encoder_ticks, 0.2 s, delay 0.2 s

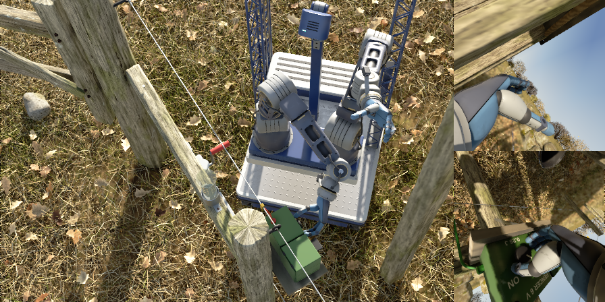R joints -18 12 34 110 -80 62 2, 637 76 883, 60 -77 -21, 61 61 -50, 48, tips 13 9 104, 17 69 105, 3 70 105, -10 70 102. L joints -17 -34 -13 98 83 -19 3, 493 225 1357, 83 -33 45, -33 -94 -8, 81, tips 13 10 103, 18 -89 104, 3 -89 105, -11 -90 102. Torso joints 224. Camera 1373 213 2888, -42 -20 -89, -27 96 -9
1842,2180,2434,3298,1142,2748,2071,48,13,9,104,17,69,105,3,70,105,-10,70,102,1860,1656,1901,3160,2989,1826,2086,81,13,10,103,18,-89,104,3,-89,105,-11,-90,102,224

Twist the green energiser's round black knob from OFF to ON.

1849,2177,2429,3298,1140,2737,2067,48,13,9,104,17,70,105,3,70,105,-10,70,102,1860,1656,1901,3160,2988,1826,2086,81,13,10,103,18,-89,104,3,-89,105,-11,-90,102,224
